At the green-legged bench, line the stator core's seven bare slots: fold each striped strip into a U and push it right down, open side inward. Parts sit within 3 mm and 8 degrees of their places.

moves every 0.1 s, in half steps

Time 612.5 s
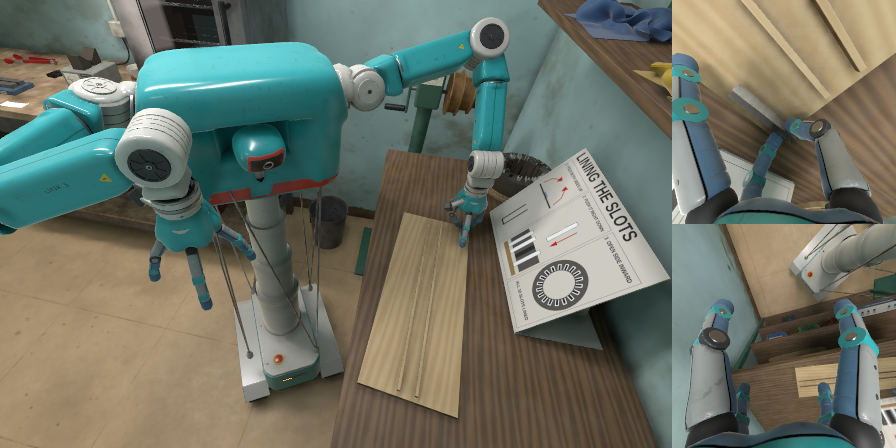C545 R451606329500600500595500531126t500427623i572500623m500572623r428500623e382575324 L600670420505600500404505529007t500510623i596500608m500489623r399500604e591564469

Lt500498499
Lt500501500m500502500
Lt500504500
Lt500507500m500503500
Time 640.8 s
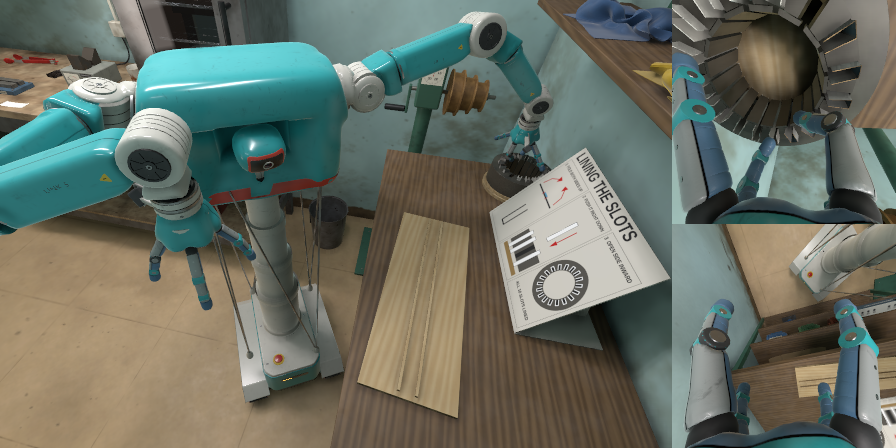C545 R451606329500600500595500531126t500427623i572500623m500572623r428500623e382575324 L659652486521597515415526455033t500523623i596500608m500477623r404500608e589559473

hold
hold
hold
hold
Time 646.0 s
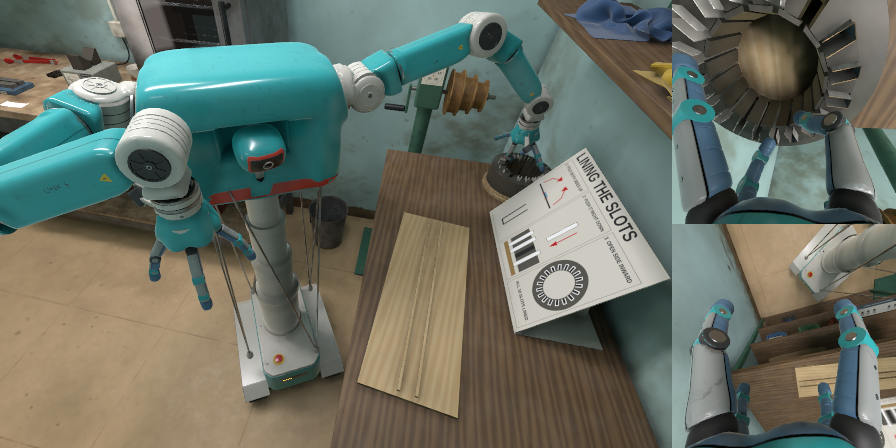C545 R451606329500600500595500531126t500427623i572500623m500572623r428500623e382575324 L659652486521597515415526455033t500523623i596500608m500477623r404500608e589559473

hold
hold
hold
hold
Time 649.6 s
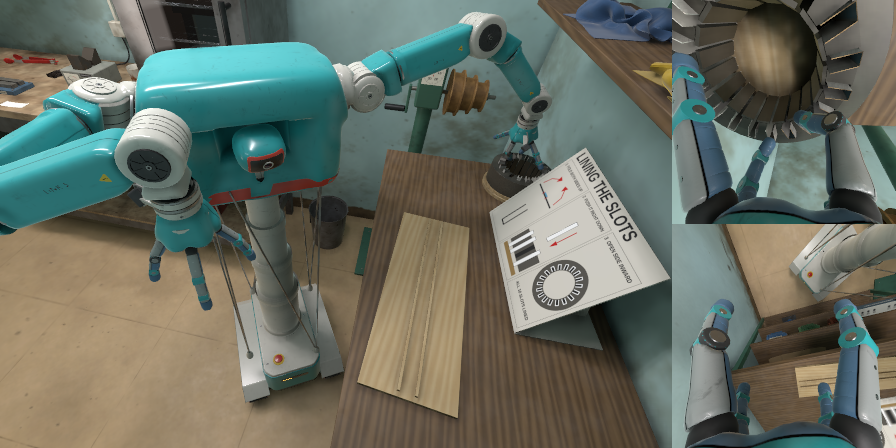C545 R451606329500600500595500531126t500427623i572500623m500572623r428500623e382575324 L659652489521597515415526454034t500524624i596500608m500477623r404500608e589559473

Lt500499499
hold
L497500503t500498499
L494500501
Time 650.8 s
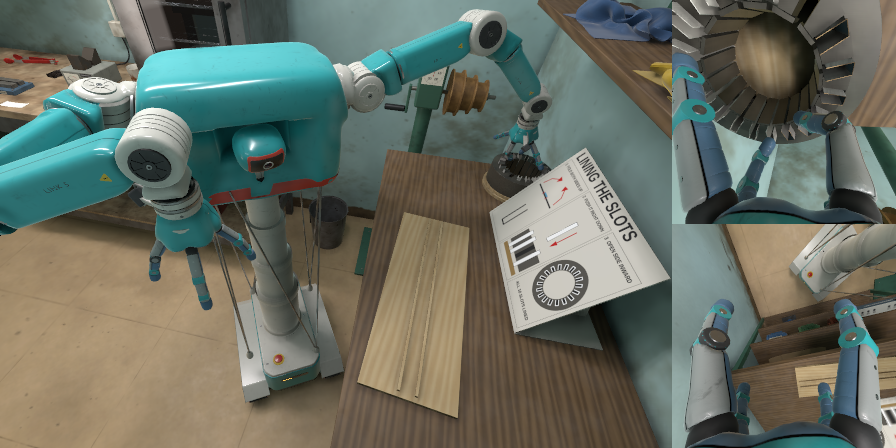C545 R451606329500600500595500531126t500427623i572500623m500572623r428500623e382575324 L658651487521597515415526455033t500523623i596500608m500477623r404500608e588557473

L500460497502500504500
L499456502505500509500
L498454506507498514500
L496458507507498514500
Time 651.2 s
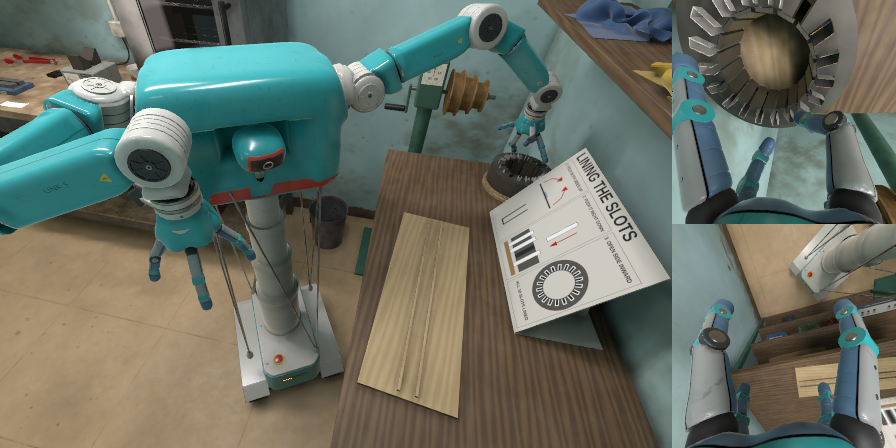C545 R451606329500600500595500531126t500427623i572500623m500572623r428500623e382575324 L658642487515597518414522455033t500523623i596500608m500477623r404500608e587554472

L497472503
L499488502
hold
hold
hold
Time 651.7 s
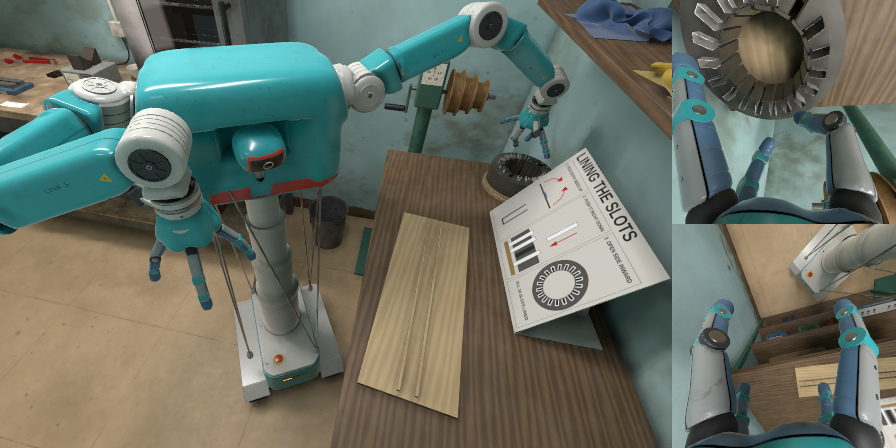C545 R451606329500600500595500531126t500427623i572500623m500572623r428500623e382575324 L658639487512597520413520455033t500523623i596500608m500477623r404500608e587554472

hold
L503516500497500497500
L510534498495500493500
L510546498495502491500
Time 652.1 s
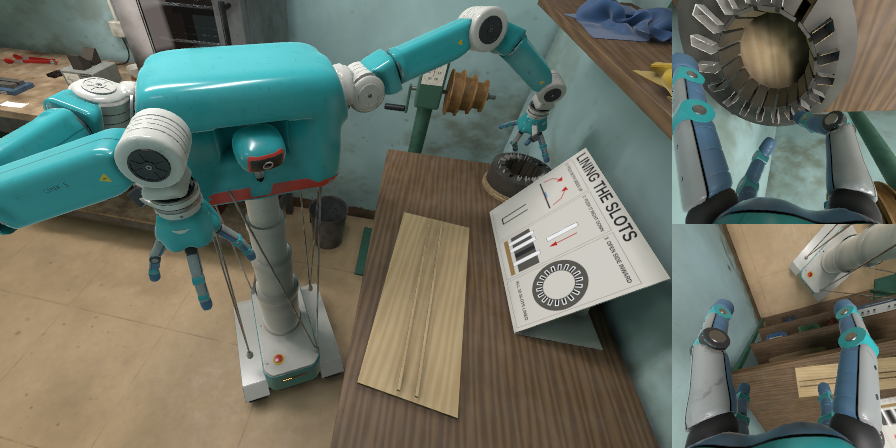C545 R451606329500600500595500531126t500427623i572500623m500572623r428500623e382575324 L659644487515597518414522455033t500523623i596500608m500477623r404500608e588556472

L507546501496502489500
L502538504496500492500
L499530504495500493500
L500516503
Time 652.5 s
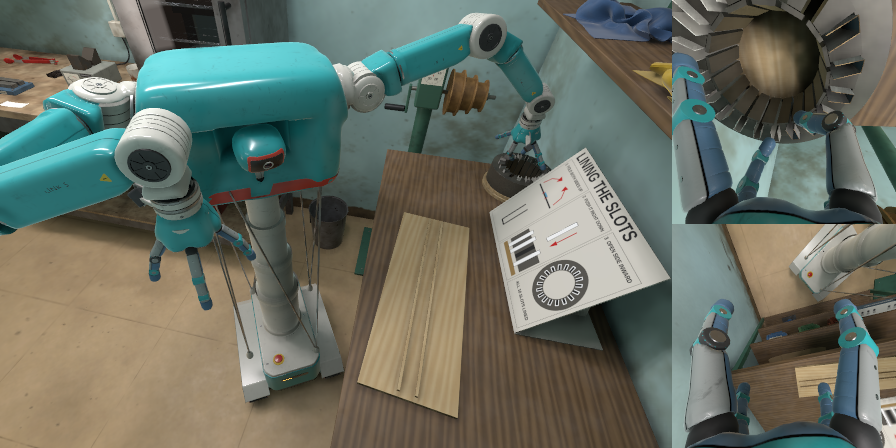C545 R451606329500600500595500531126t500427623i572500623m500572623r428500623e382575324 L660652487521597515415525454033t500523623i596500608m500477623r404500608e589559473

hold
hold
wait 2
L498498506
L495500509
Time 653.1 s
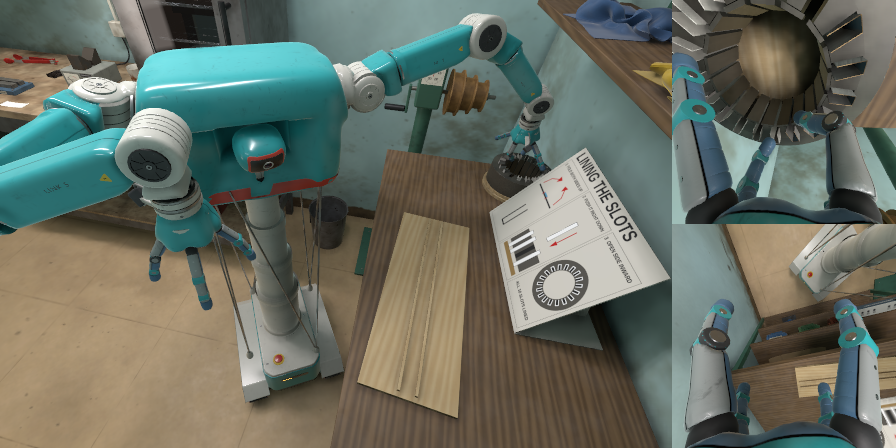C545 R451606329500600500595500531126t500427623i572500623m500572623r428500623e382575324 L660652487521597515415526454033t500523623i596500608m500477623r404500608e589560473

L495500509
L496498507
L498498506
hold
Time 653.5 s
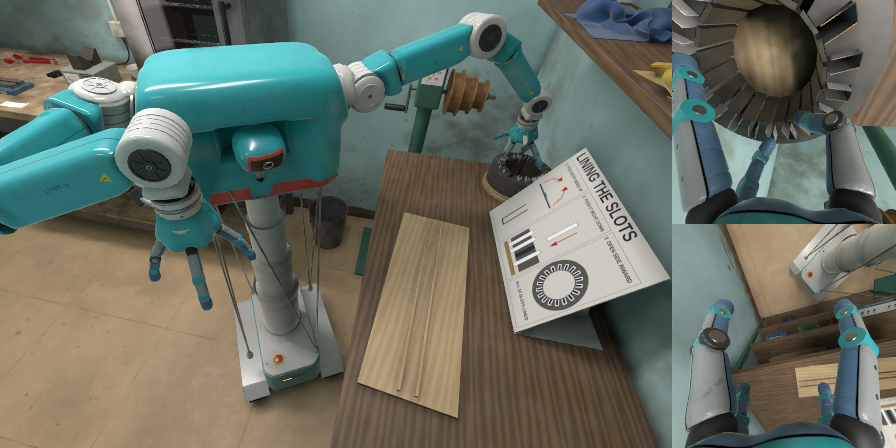C545 R451606329500600500595500531126t500427623i572500623m500572623r428500623e382575324 L659652489521597515415525454033t500523623i596500608m500477623r404500608e589559473

L497498503
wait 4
L500498503
L499498504
hold
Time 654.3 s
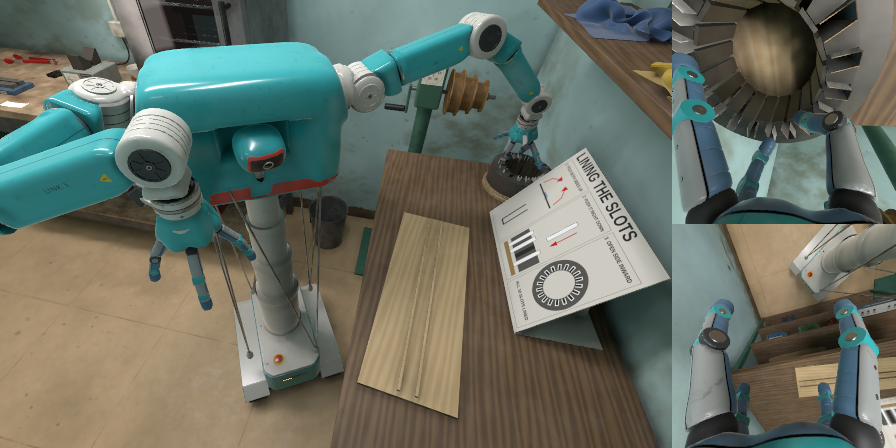C545 R451606329500600500595500531126t500427623i572500623m500572623r428500623e382575324 L659652489521597515415526454033t500523623i596500608m500477623r404500608e589559473

hold
L500498503t500500501
L502496504
L502498507
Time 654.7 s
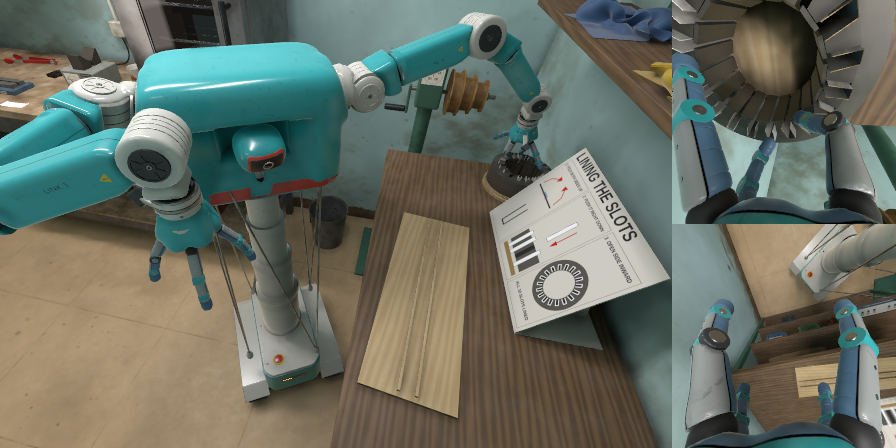C545 R451606329500600500595500531126t500427623i572500623m500572623r428500623e382575324 L659652489521597515415526454033t500523624i596500608m500477623r404500608e589560473

hold
L501498506
hold
L499498504t500499499
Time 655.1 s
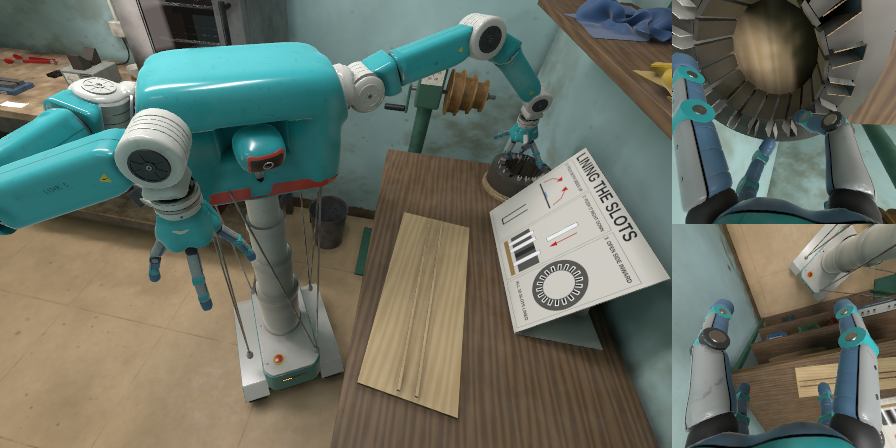C545 R451607329500600500595500531126t500427623i572500623m500572623r428500623e382575324 L660652490521597514415525454034t500524624i596500608m500477623r404500608e589560473

hold
L497498503t500498499
L494498501t500498499
L494498498
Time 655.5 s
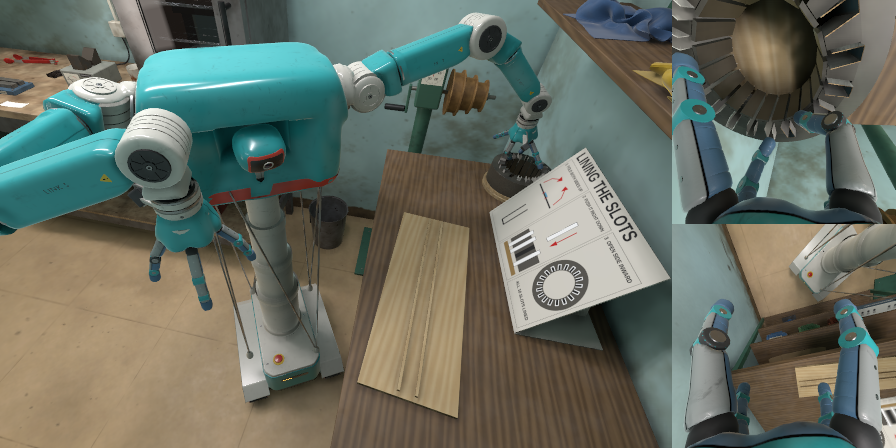C545 R451606329500600500595500531126t500427623i572500623m500572623r428500623e382575324 L659652490521597515415525454034t500524623i596500608m500477623r404500608e589559473

L494496495
L494496495
L495498493t500501500
L498498493
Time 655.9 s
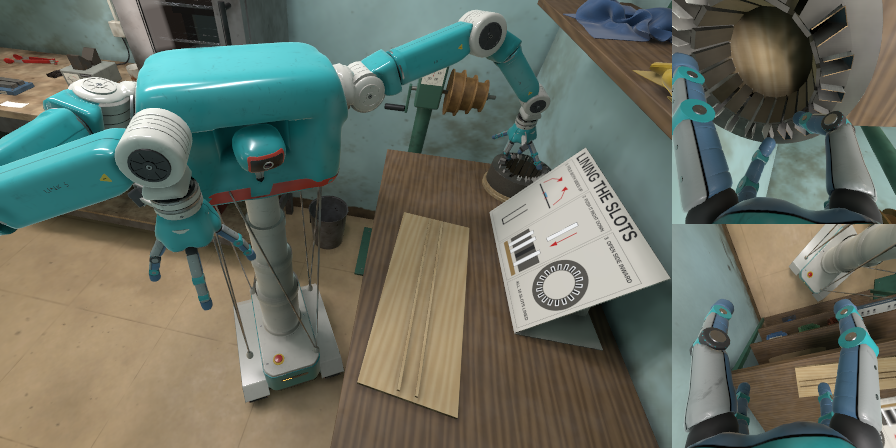C545 R451606329500600500595500531126t500427623i572500623m500572623r428500623e382575324 L658652488521597515415526454033t500523623i596500608m500477623r404500608e588558473

L502492494
L504482493
L504470493
L501460498503500505500
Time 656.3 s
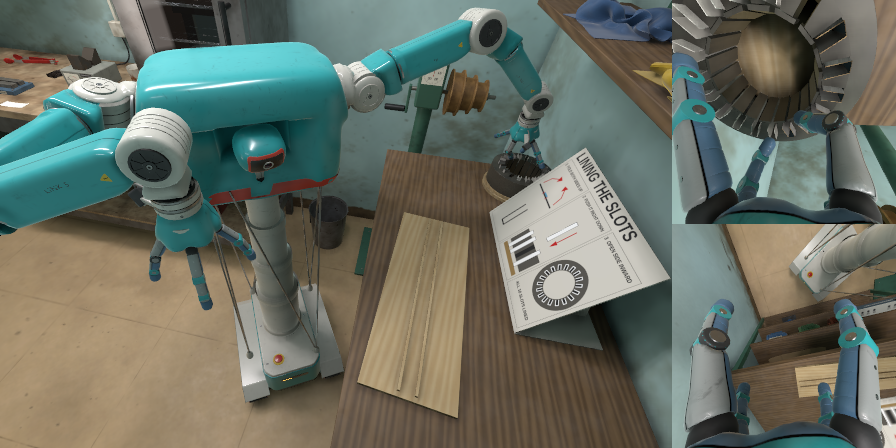C545 R451606329500600500595500531126t500427623i572500623m500572623r428500623e382575324 L658649487521597515415526454033t500524623i596500608m500477623r404500608e588556472

L500454503505500509500
L498454506507500511500
L496458505505500512500
L497472503504500508500
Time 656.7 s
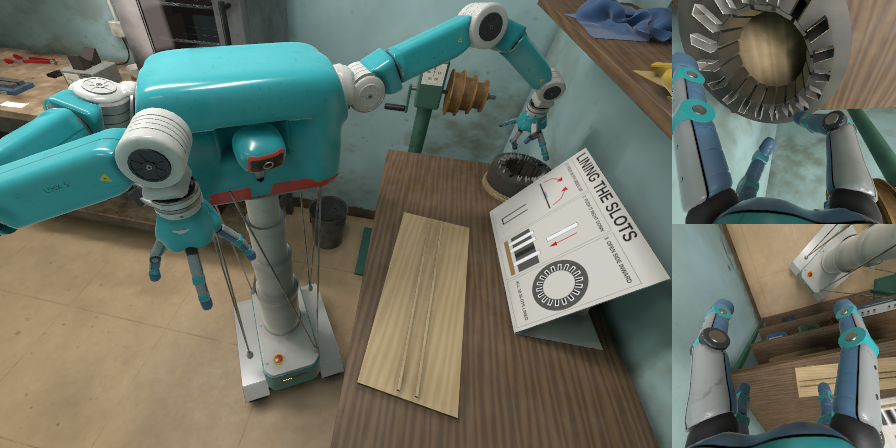C545 R451606329500600500595500531126t500427623i572500623m500572623r428500623e382575324 L658640487513597519413521456034t500524623i596500608m500477623r404500608e587554472

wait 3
L499498502
hold
hold
L478498505506488508500
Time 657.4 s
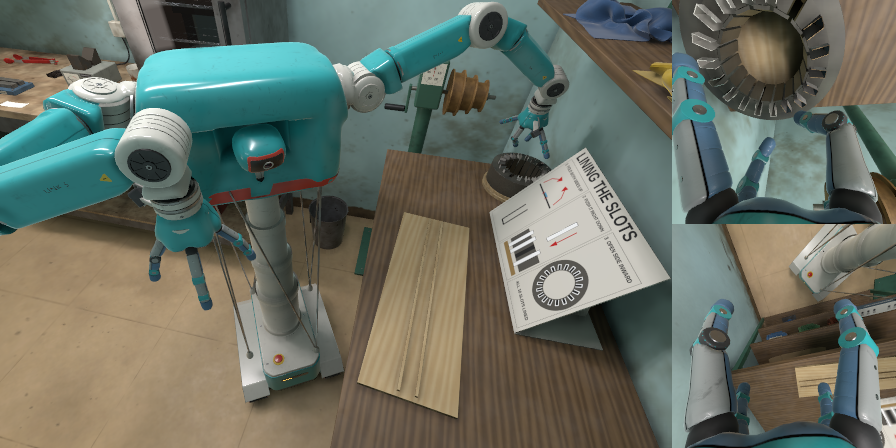C545 R451606329500600500595500531126t500427623i572500623m500572623r428500623e382575324 L658639487512597519413520456034t500524623i596500608m500477623r404500608e587554472

L454498509511476515500
L440498510509470518500
L431500508506470518500e492482504
L419502500504474514500
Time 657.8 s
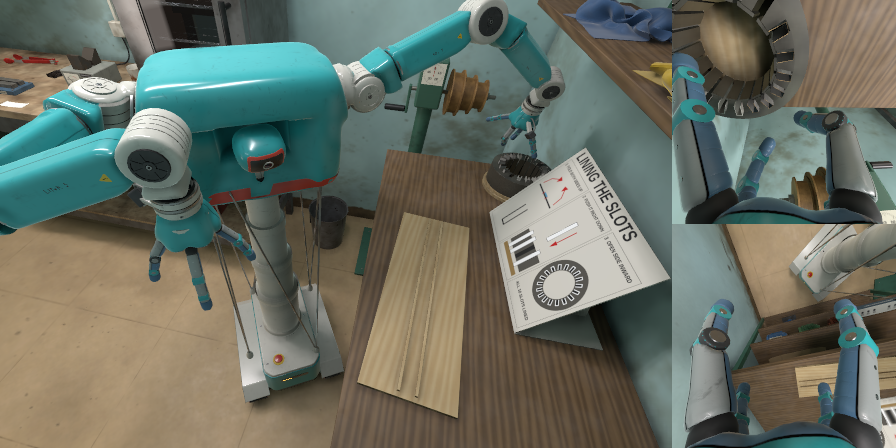C545 R451606329500600500595500531126t500427623i572500623m500572623r428500623e382575324 L647639489498597526420514442034t500524623i596500608m500477623r404500608e586550471

L411502486500480510500
L415502458492486506500
L428502433486490504500
L437504419485494503500
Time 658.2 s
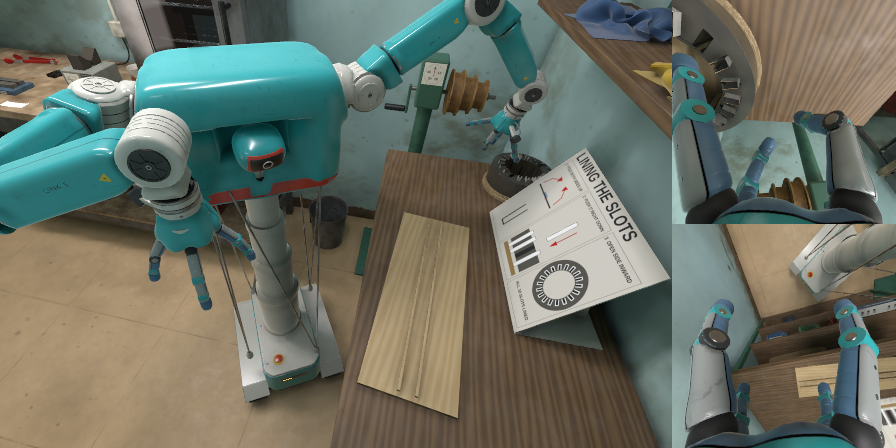C545 R451606329500600500595500531126t500427623i572500623m500572623r428500623e382575324 L628640481488597521428506431034t500524623i596500608m500477623r404500608e580540470

L444504414485494503500
L445504413485494503500
L446504411485496503500
L449506411485496503500
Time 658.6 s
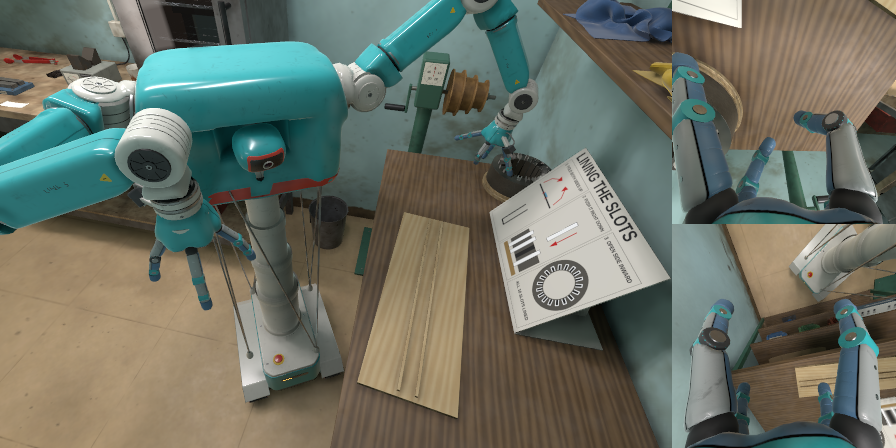C545 R451606329500600500595500531126t500427623i572500623m500572623r428500623e382575324 L616642461486598510430498428034t500524623i596500608m500477623r404500608e576535469

L450510409485496503500
L454518412485496506500
L458526413485498508500
L461536413485498511500
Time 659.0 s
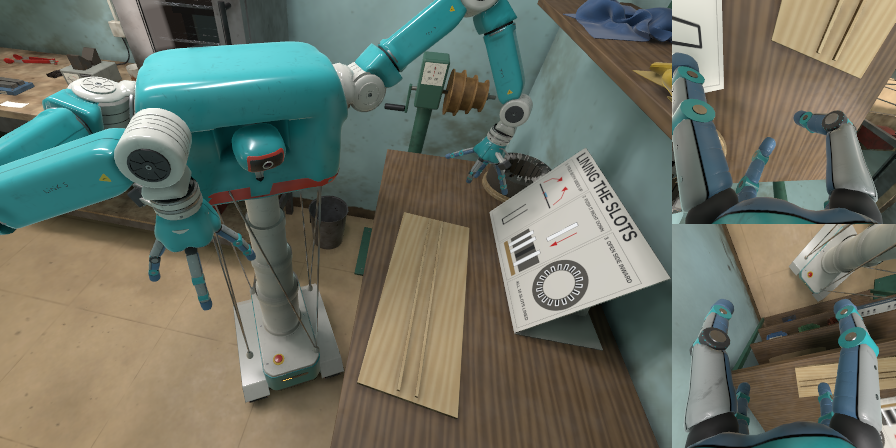C545 R451606329501600500595500531126t500427623i572500623m500572623r428500623e382575324 L605646442482598499432487428034t500524623i596500608m500477623r404500608e578537468

L464542415484498513500
L467544415484498513500
L467544415486498514500
L464542412487498513500
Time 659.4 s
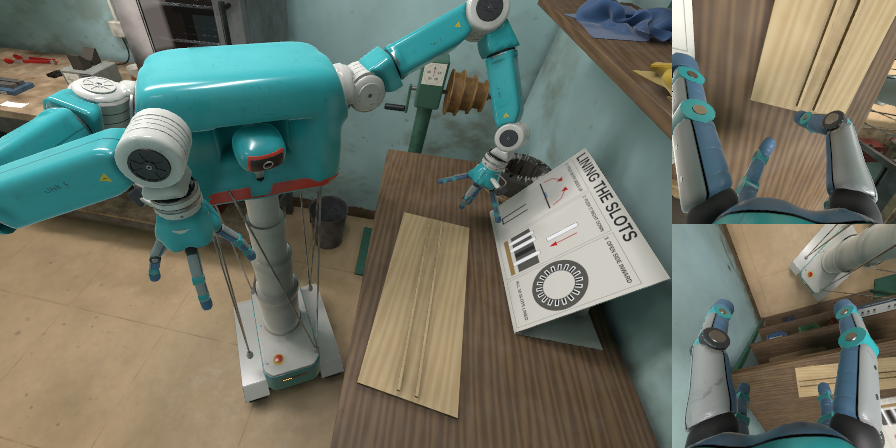C545 R451606329501600500595500531126t500427623i572500623m500572623r428500623e382575324 L599654425474596490435475428034t500524623i596500608m500477623r404500608e586550468

L462536411488498511500
L458528410491498508500
L455518410493498505500
L449504411
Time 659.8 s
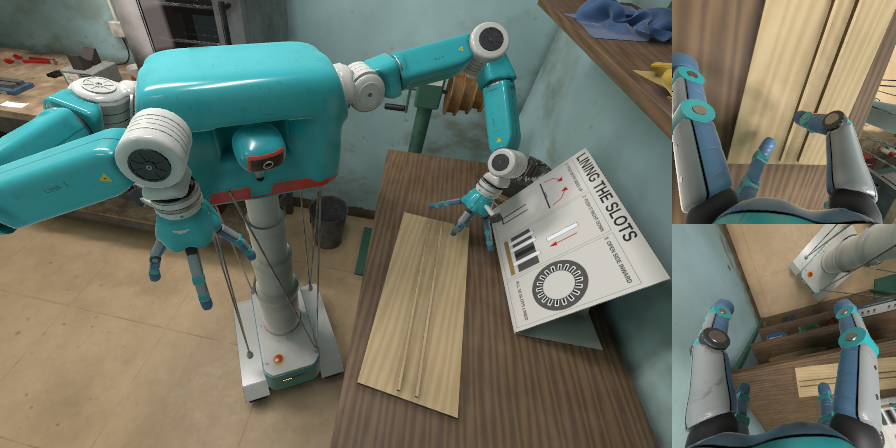C545 R451606329501600500595500531126t500427623i572500623m500572623r428500623e382575324 L590662406466593483438465430034t500524623i596500608m500477623r404500608e593568468

L446490411501498498500
L443474416502494494500
L441464420504492493500
L439454426505494491500
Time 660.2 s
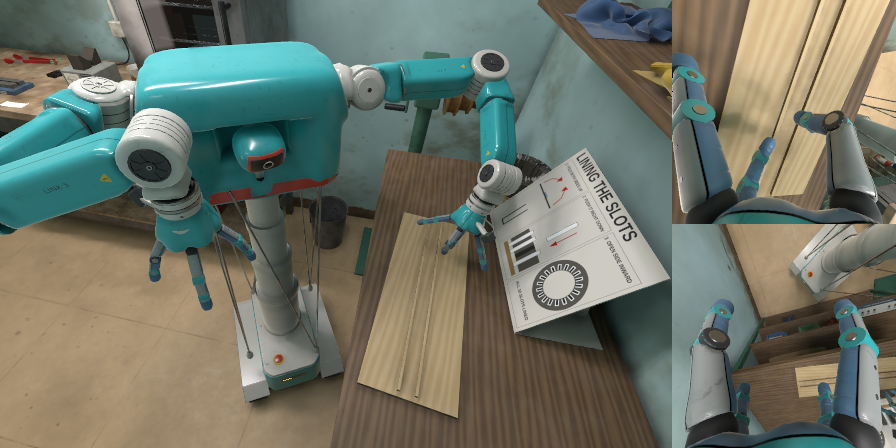C545 R451606329500600500595500531126t500427623i572500623m500572623r428500623e382575324 L577658385469594483440467427034t500524623i596500608m500477623r404500608e596581461

L440446432507494488500
L439440436509492486500
L439438439509490486500
L441434440509490486500
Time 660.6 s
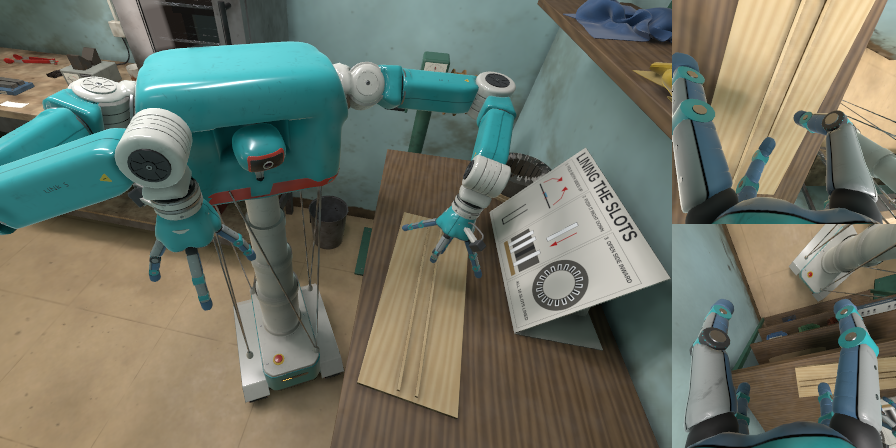C545 R451606329500600500595500531126t500427623i572500623m500572623r428500623e382575324 L564646370479597487442477422034t500524623i596500608m500477623r404500608e597587446

L442430444508492484500
L443430447511492483500
L444430448511492483500
L447434454510492485500
